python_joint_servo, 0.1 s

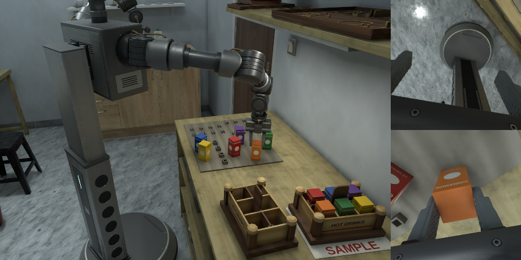R joints 81 56 -115 83 -58 -1 -98, 485 -494 93, 0 0 -100, 57 -82 0, 42. L joints 135 29 -111 144 -59 25 -156, 339 190 416, 0 0 -100, 0 -100 0, 110. Torso joints 866. Base. Camera -519 -1152 770, 61 65 -46, 72 -69 -2
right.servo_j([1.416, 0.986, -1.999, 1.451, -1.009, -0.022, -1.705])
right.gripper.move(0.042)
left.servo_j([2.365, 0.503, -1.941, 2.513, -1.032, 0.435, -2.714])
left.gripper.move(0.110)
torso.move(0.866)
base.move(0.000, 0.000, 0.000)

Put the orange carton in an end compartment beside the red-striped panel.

right.servo_j([1.455, 1.030, -1.987, 1.515, -1.053, -0.033, -1.671])
right.gripper.move(0.033)
left.servo_j([2.366, 0.503, -1.940, 2.516, -1.031, 0.435, -2.711])
